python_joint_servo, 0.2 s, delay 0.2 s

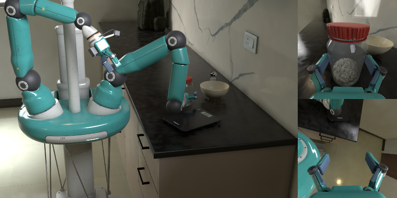R joints -66 14 111 -19 39 147, 283 173 277, 31 50 -81, 87 19 45, 96. L joints 54 34 132 -83 96 4, 43 544 60, -88 46 -8, 46 89 0, 96. Torso joints 509. Camera 1849 2 770, -91 18 -37, 19 98 0
right.servo_j([-1.148, 0.242, 1.933, -0.324, 0.680, 2.563])
right.gripper.move(0.096)
left.servo_j([0.941, 0.593, 2.305, -1.448, 1.683, 0.070])
left.gripper.move(0.096)
torso.move(0.509)

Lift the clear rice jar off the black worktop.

right.servo_j([-1.150, 0.243, 1.933, -0.326, 0.681, 2.565])
left.servo_j([0.966, 0.588, 2.312, -1.473, 1.674, 0.066])
